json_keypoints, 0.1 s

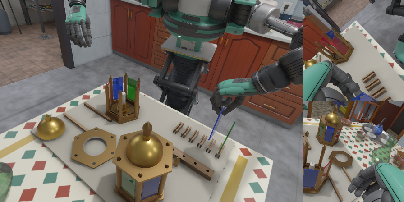R 453 -311 246, -2 27 -96, 89 44 10, 30, tips 15 24 124, 21 69 126, 4 69 125, -12 70 122, -28 72 109. L 520 246 182, 0 -1 -100, 23 97 -1, 0, tips 15 -40 124, 24 -53 125, 6 -54 125, -9 -40 59, -21 -39 54. Base. Camera 1015 194 515, -75 -28 -60, -41 91 10
{"right": {"points": [455.1, -343.1, 361.5, 430.1, -322.1, 243.3, 475.0, -300.2, 248.3], "thumb": [15.1, 24.1, 124.1], "index": [21.0, 69.3, 125.7], "middle": [4.1, 69.3, 125.3], "ring": [-12.4, 70.1, 121.7], "little": [-27.6, 72.0, 109.3]}, "left": {"points": [520.1, 247.1, 302.4, 522.4, 255.7, 182.3, 517.9, 236.2, 182.5], "thumb": [14.8, -39.7, 123.9], "index": [23.6, -53.0, 125.2], "middle": [5.8, -53.9, 124.9], "ring": [-9.4, -39.9, 59.0], "little": [-21.1, -39.5, 53.6]}, "base": [0.0, 0.0, 0.000]}

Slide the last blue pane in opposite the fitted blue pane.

{"right": {"points": [455.6, -343.7, 361.1, 430.8, -322.6, 243.0, 475.2, -300.8, 247.9], "thumb": [15.1, 24.7, 124.3], "index": [21.0, 69.4, 125.7], "middle": [4.1, 69.2, 125.4], "ring": [-12.4, 70.5, 121.8]}, "left": {"points": [526.0, 196.2, 306.0, 529.3, 205.7, 186.0, 523.6, 186.2, 186.1], "thumb": [16.9, -55.9, 117.6], "index": [21.5, -44.4, 121.5], "middle": [6.1, -46.9, 120.8], "ring": [-9.5, -40.6, 57.3], "little": [-20.9, -40.2, 52.6]}, "base": [0.1, 0.0, 0.000]}
